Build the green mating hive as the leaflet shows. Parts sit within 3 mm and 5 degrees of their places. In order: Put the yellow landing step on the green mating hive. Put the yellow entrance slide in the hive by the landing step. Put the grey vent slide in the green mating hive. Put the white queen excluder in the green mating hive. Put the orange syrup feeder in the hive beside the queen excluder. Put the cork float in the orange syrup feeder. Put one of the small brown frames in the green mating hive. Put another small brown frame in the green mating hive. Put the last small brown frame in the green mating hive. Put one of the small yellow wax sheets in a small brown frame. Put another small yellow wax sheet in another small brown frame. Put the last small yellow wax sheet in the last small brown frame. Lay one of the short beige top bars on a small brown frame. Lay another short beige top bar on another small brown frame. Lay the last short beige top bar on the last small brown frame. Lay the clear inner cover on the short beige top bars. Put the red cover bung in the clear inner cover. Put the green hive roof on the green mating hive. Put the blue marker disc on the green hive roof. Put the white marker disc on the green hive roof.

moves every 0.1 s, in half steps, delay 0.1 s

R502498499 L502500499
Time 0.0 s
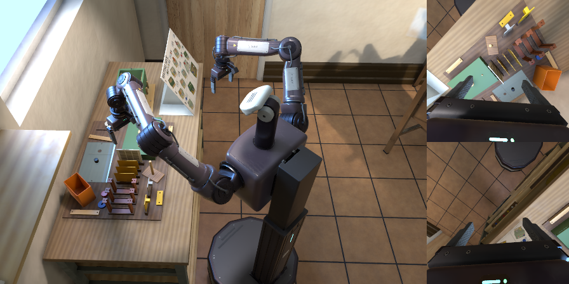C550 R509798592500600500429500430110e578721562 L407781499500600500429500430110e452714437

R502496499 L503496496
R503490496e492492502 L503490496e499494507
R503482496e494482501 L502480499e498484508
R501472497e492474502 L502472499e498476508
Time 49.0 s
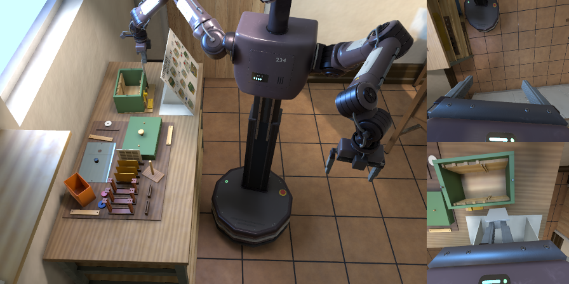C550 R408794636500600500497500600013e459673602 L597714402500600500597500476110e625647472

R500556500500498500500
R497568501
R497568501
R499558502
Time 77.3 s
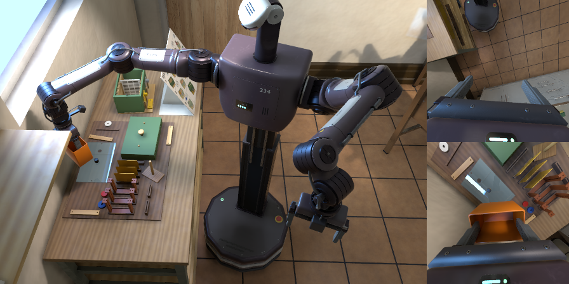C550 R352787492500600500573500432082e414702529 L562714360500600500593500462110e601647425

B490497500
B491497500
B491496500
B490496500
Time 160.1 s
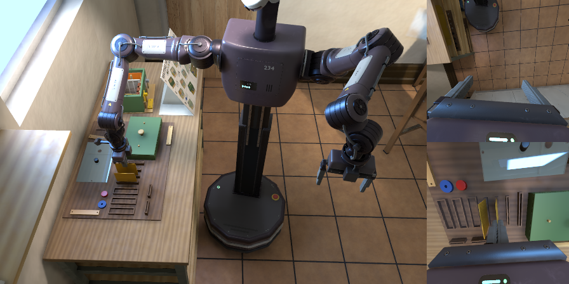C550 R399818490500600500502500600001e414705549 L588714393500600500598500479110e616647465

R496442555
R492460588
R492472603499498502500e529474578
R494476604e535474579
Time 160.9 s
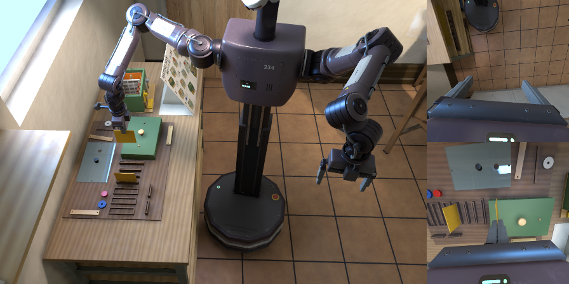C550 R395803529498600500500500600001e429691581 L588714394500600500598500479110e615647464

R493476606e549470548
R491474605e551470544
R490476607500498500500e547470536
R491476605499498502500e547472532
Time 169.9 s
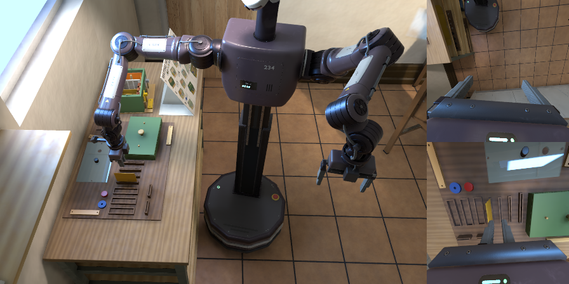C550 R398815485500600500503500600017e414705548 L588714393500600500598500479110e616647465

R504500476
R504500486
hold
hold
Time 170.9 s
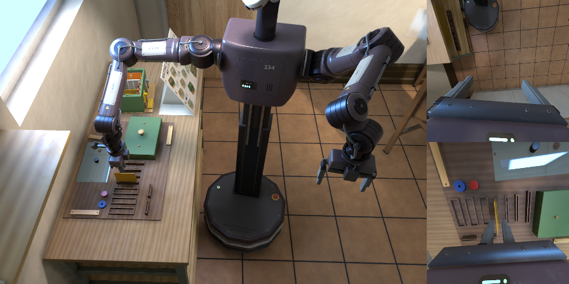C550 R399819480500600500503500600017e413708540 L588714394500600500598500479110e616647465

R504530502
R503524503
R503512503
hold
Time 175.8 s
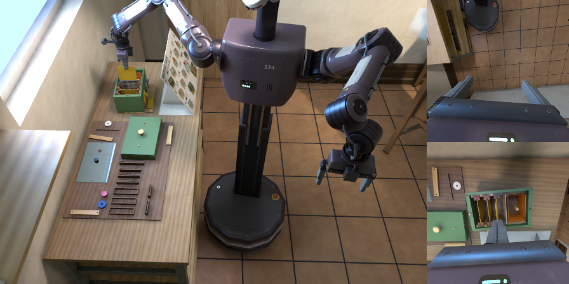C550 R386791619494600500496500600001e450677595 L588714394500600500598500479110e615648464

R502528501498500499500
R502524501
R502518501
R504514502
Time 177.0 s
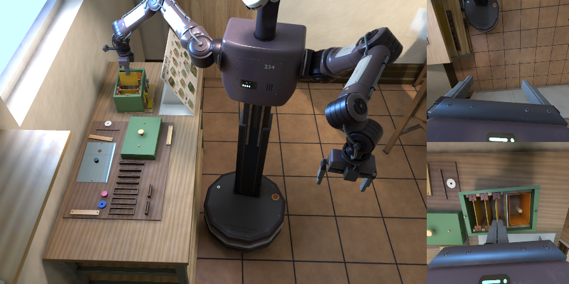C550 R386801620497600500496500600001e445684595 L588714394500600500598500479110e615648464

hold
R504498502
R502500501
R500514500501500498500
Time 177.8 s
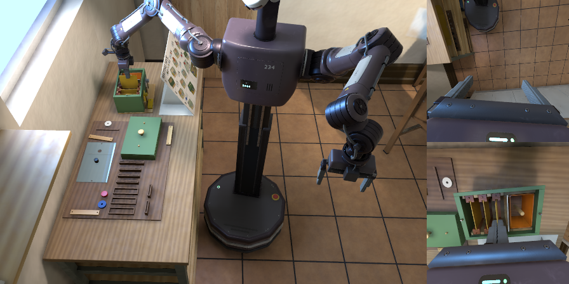C550 R386806619499600500496500600001e442689594 L588714394500600500598500479110e615648464

R504550502
R504542502
R502532501e498538504
R502524501
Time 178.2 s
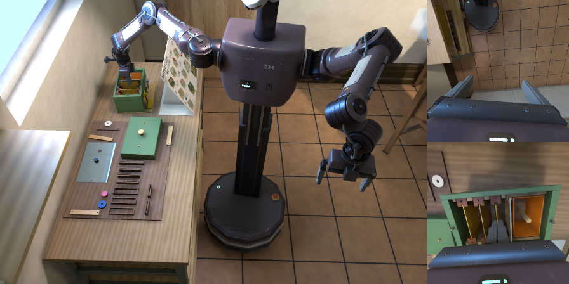C550 R385818620501600499496501600001e439700593 L588714394500600500598500479110e615648464

R502518501
hold
R502500501
hold
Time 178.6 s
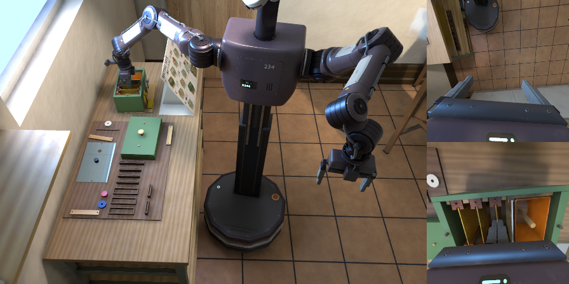C550 R385821619501600500496500600001e439702593 L588714394500600500598500479110e615647464

hold
R504500502500500500513
hold
hold
hold
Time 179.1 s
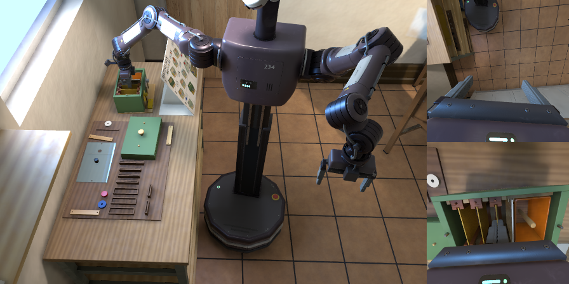C550 R385821619500600500496500600003e439702593 L588714394500600500598500479110e615647464

hold
hold
hold
hold
R502482501
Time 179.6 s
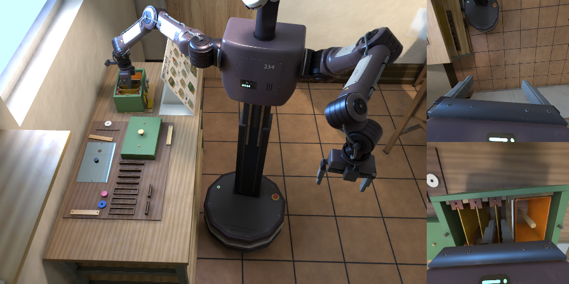C550 R385821619501600500496500600014e439702593 L588714394500600500598500479110e615647464

R501466503
R503456503
R504454502
R504458502
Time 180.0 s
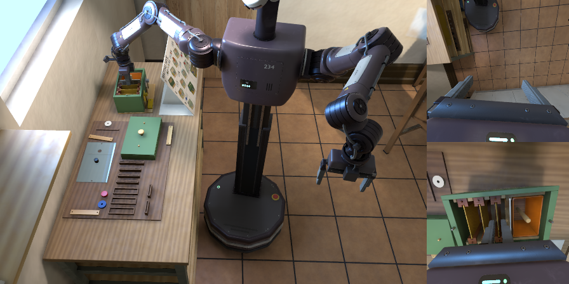C550 R385813620501600500496500600014e440695594 L588714394500600500598500479110e615647464

R504466502e511478505
R502476501e509486504
R501484503
hold
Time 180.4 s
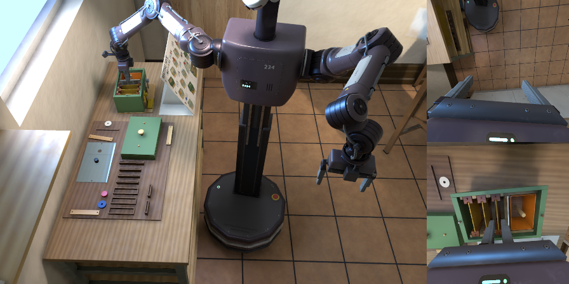C550 R385808620501600500496500600014e442692594 L588714394500600500598500479110e615648464

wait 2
R504498502
B501500501
B507501504
B518502511
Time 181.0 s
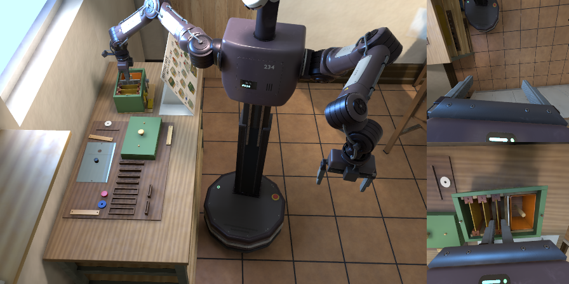C550 R385807619501600500496500600014e442691593 L589714394500600500598500479110e615648463

B529504518
B539505524
B545506528
B548506530
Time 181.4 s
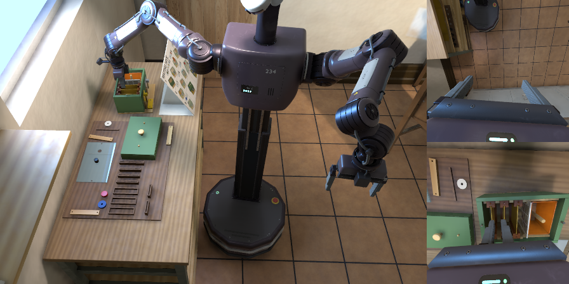C550 R380807596501600499490501599014e438691570 L596714384500600500599500485110e619648452

B547507529
B542506526
B533505521
B523503515
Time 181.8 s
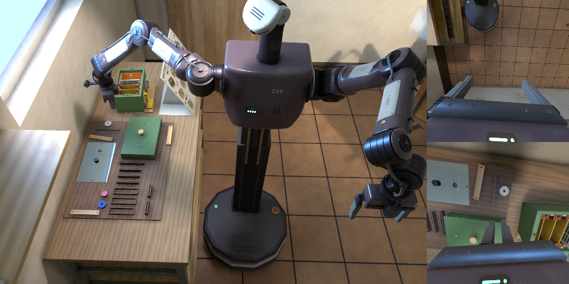C550 R375807563501600500482500598014e435691547 L607715367500600501600500493110e624648442

B511501507
hold
hold
hold
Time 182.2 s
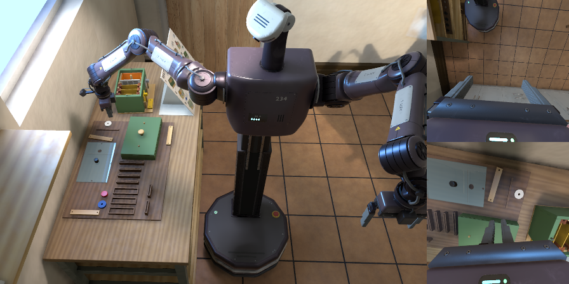C550 R374807554501600500479500598014e434692538 L612714364500600500600500495110e627647439

hold
hold
hold
hold
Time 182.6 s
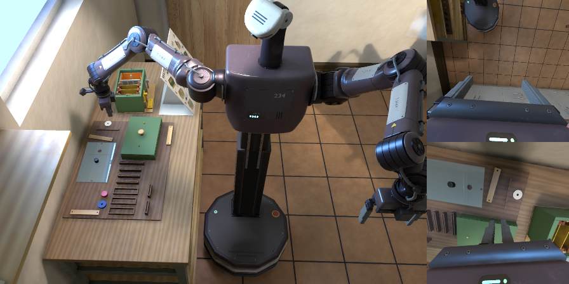C550 R374807554501600500479501598014e434691538 L611714365500600500600500495110e626648438

hold
hold
R502502504 L501500506
R502512501e498512499 L503514502e495514497
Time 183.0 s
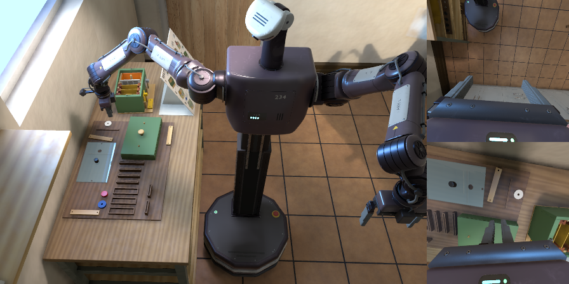C550 R374807554501600500479500598014e434691538 L611714364500600500600500495110e626648438

R503528499e498530499 L504532501e497532498
R503540499e498544499 L504544501e499544497
R502546501e498548499 L502548501e501546498
R502548504e498548499 L502546504e501544498
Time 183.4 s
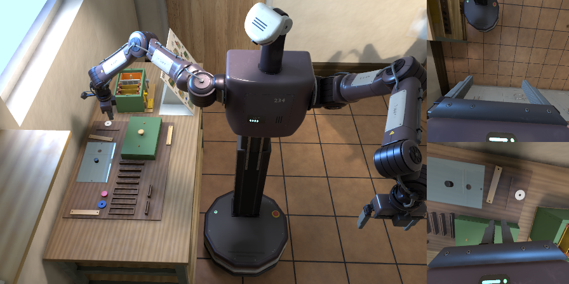C550 R374814553501600500479500598014e434700538 L612722364500600500600500495110e627656438

R502540504e500542500 L502538504e498542499
R502524501e502530501 L502524504e493532500
R502508501 L502510504
hold
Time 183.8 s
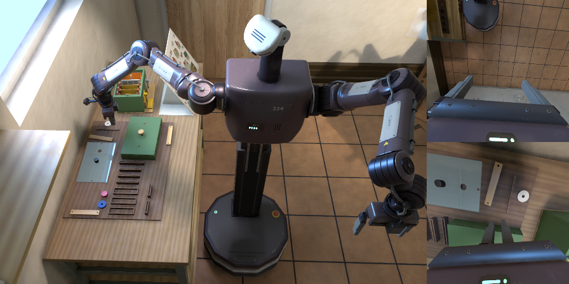C550 R374822553501600500479500598014e434706538 L611729364500600500600500495110e626662438

hold
hold
L503500502
R501500496
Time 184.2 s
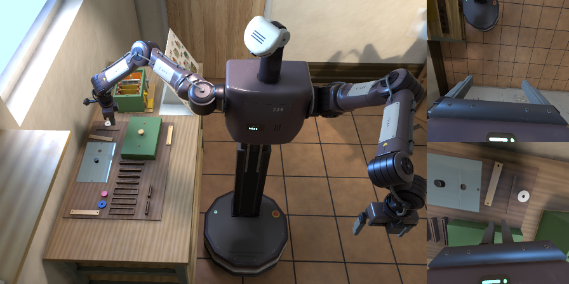C550 R374822554501600500479500598014e434706538 L612729364500600500600500495110e626663438

R499498476
R496496452500502500503
R490500427500506500500
R488506409500508500505
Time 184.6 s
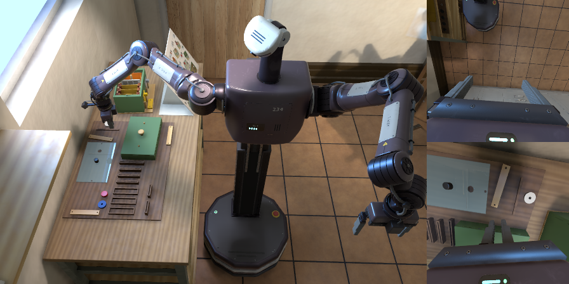C550 R373822543501600500481500598014e433705536 L612729364500600500600500495110e626663438

R488510401500506500500
R486510400500506500500
R486512400500506500500e475518469
R486512400499506502504e476522470
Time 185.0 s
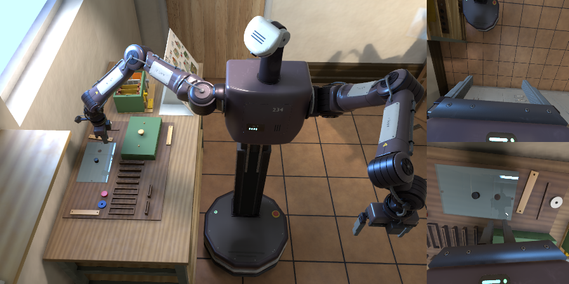C550 R369825521501600500486500599019e428707530 L611729364500600500600500495110e626663438

R486512400499506502500e474526464
R486512400500506500500
R486512397500506500500
R487510399500506500504
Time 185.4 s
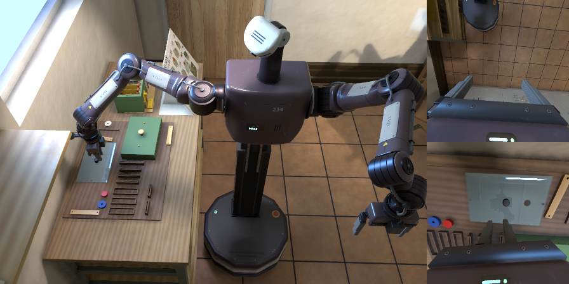C550 R366827502501600500490500600023e423711524 L612729364500600500600500495110e626662438

R487510399499506502500
R487512399499508502500
R486512400500508500500
R488510401500506500504
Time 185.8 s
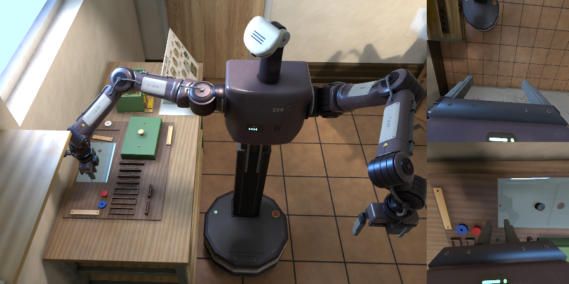C550 R362831476501600500496500600027e416717506 L612729364500600500600500495110e627662438

R488510401499506502500
R487510403499506502500
R489510411500504500500
R493508424500504500500
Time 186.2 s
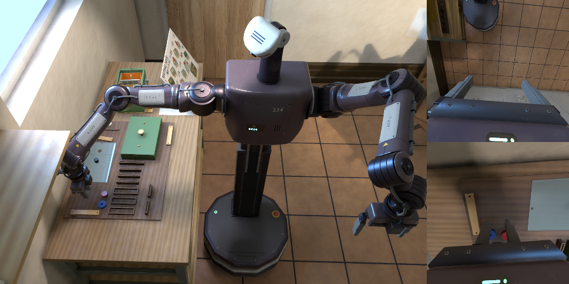C550 R359833454501600500500500600031e414721487 L612729364500600500600500495110e627662438

R493506441
R494502458499502502503
R499500473499502502500
R500500481500502500500
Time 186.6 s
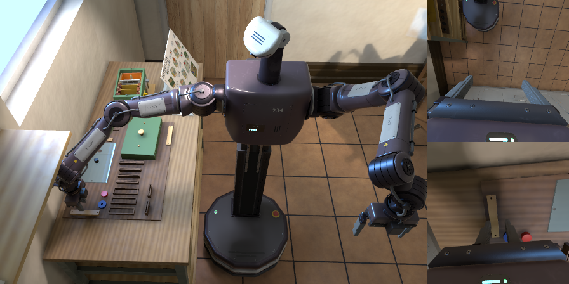C550 R358835444500600500503500600032e415725477 L612729364500600500600500495110e627662439

hold
hold
hold
hold
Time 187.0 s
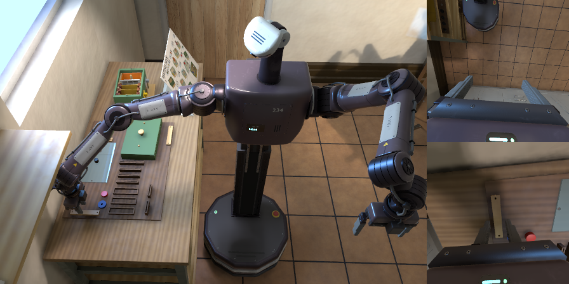C550 R358835442501600500503500600034e416726475 L612729364500600500600500495110e627662439

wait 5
R502496504
hold
hold
R502508501
R500522500
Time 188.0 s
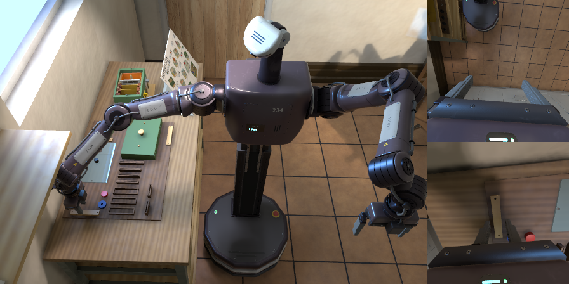C550 R357835443500600500503500600034e416726474 L612729364500600500600500495110e627662439

R500528500
R502526501499500502500
R503522502
R503518502
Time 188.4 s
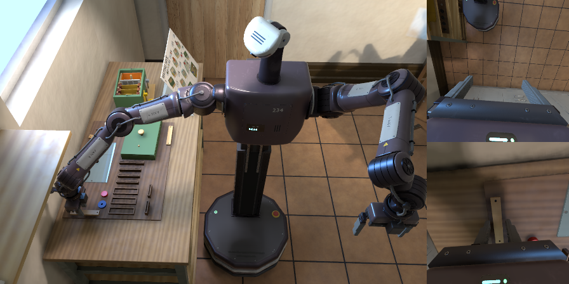C550 R357841442500600500503500600034e417730472 L611729364500600500600500495110e627662439

R503510502
hold
hold
R503496502500500500479
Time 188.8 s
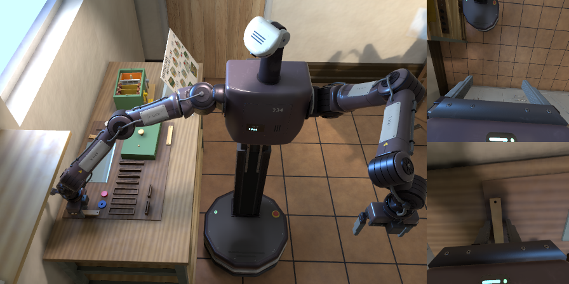C550 R357844442500600500503500600034e418731471 L612729364500600500600500495110e627662439

hold
hold
hold
hold
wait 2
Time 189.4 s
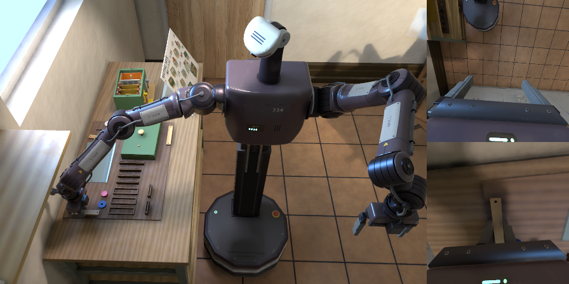C550 R357844442500600500503500600021e418731471 L612729364500600500600500495110e627662439

hold
R502478501
R502454504
R502434518
R506424535
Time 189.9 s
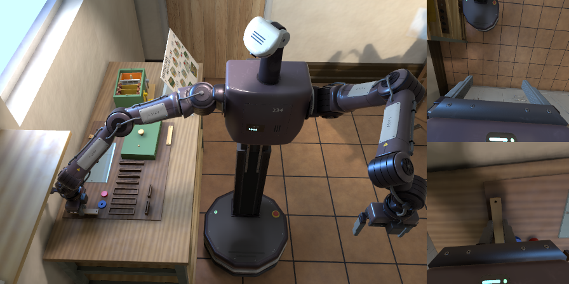C550 R357838443500600500503500600021e416726476 L611729364500600500600500495110e627662439

R507424555
R507428569
R505430573
R506434571
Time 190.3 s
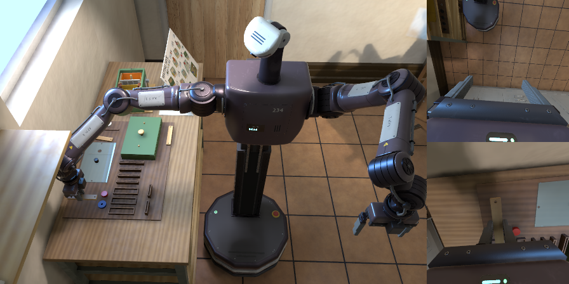C550 R357823453500600499503501600021e414720490 L612729364500600500600500495110e627662439

R505440565e511498564
R504448555e510496550
R505458544e510484533
R505468537e506480523
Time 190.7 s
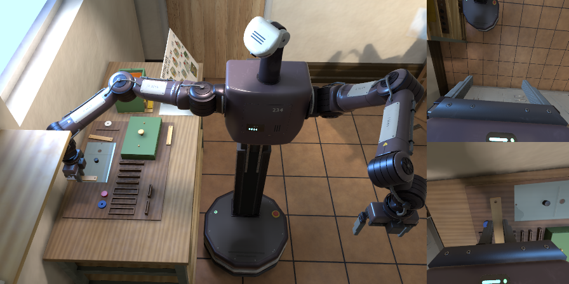C550 R358811467500600499503501600021e416718507 L612729364500600500600500495110e626663438

R502478525e503486514
R502484516e502490501
hold
hold
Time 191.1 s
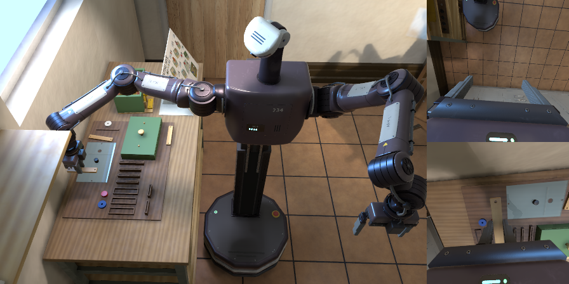C550 R358805472500600500503500600021e418714511 L612729364500600500600500495110e627663438

hold
hold
R503496502
R503488502e498490496 L502490504e493492496
R503472502e499474494 L502472504e493474496
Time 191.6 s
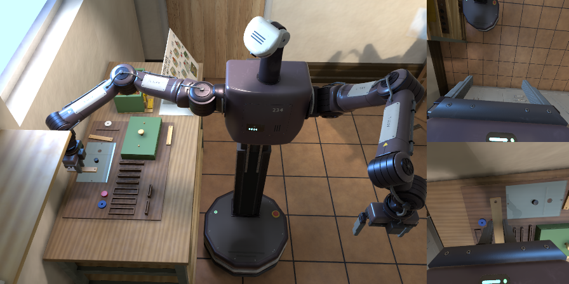C550 R358805472500600500503500600021e418714511 L612729364500600500600500495110e627663438

R503458502e499462494 L503458502e493462496
R502450504e499458494 L503450502e491458496
R502448504e498458496 L505450503e488458497
R502454501e499460494 L503456502e491460496
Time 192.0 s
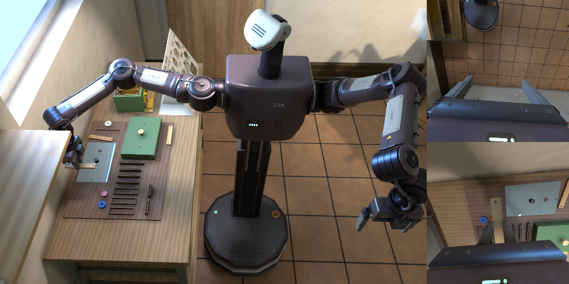C550 R358796473500600500503500600021e418704511 L612719364500600500600500495110e625653439

R502468501e498464492 L502470504e502466494
Re497478491 L501486503e504480493
L503498502e501494496
R503498502
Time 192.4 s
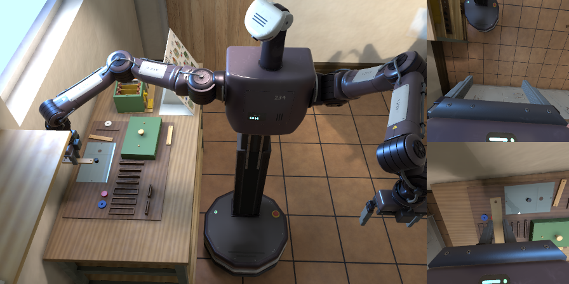C550 R358790472500600500503500600021e418699511 L611714364500600500600500495110e626648438

hold
hold
B499500499
B495501492
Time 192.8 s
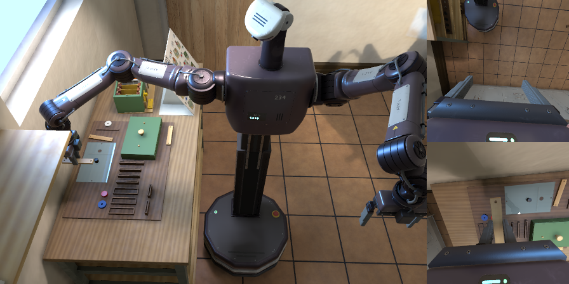C550 R358791472500600500503500600021e418699511 L612714364500600500600500495110e627648438

B486503480
B475505465
B465507452
B457509441
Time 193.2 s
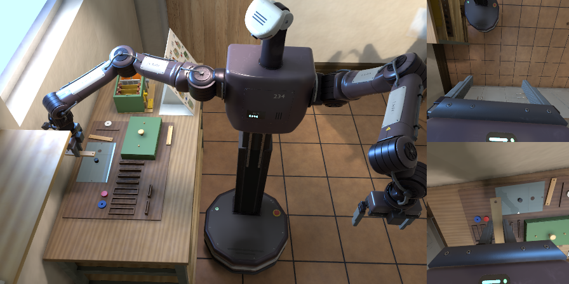C550 R358791487500600500509500600021e420699524 L605715364500600501599500490110e625648440

B452510434
B450511429
R505496493 B449512428
B451512431
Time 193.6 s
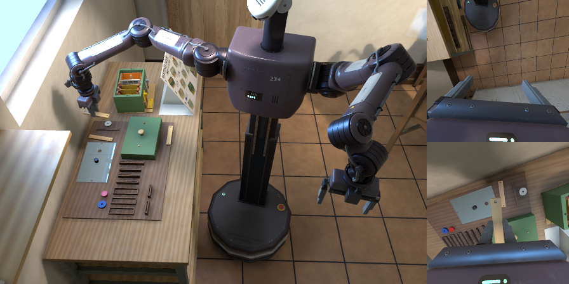C550 R365791547500600499528501596021e433699569 L583714379500600500595500470110e617647446

B455511436
B461509444
B468507454
B477505468
